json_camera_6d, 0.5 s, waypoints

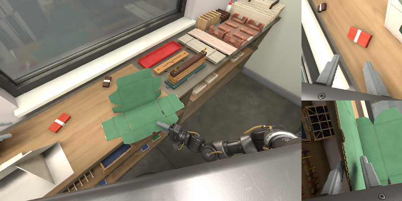R 48 140 780, -85 -34 41, -8 -68 -73, 32. L -589 120 575, 35 -11 93, -19 96 19, 46. Base. Head -11 56. Camera 736, 0 -56 -83
{"right": {"position": [0.048, 0.140, 0.780], "rotation": [-0.525, 0.649, -0.551, -0.075, -0.680, -0.730], "gripper": 0.032}, "left": {"position": [-0.589, 0.120, 0.575], "rotation": [0.919, 0.240, -0.311, -0.189, 0.964, 0.188], "gripper": 0.046}, "base": [0.000, 0.000, 0.000], "head": [-0.185, 0.976]}

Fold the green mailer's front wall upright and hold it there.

{"right": {"position": [0.048, 0.136, 0.777], "rotation": [-0.526, 0.649, -0.550, -0.077, -0.680, -0.729], "gripper": 0.000}, "left": {"position": [-0.589, 0.120, 0.575], "rotation": [0.919, 0.241, -0.311, -0.188, 0.964, 0.188], "gripper": 0.046}, "base": [0.000, 0.000, 0.000], "head": [-0.185, 0.976]}
